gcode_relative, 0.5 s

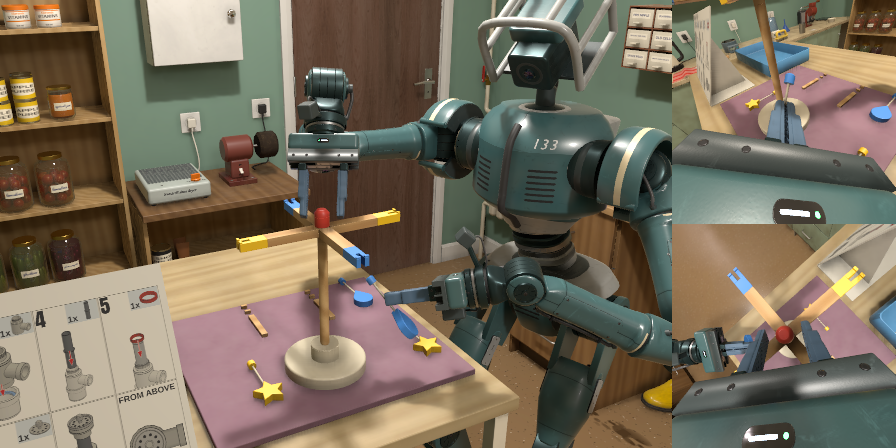R 595 -49 297, 42 39 -82, 68 -73 0, 47. L 518 33 143, 58 -78 -22, -79 -49 -36, 2. Base. Camera 1216 650 639, -63 -68 -36, -73 69 -1

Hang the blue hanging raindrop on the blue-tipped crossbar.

T1 G91 G1 X-51.8 Y-28.5 Z16.1 A-0.1 B-0.4 C2.3 S25.5
T2 G91 G1 X26.6 Y49.0 Z39.3 A-13.6 B-2.6 C8.8 S0.0
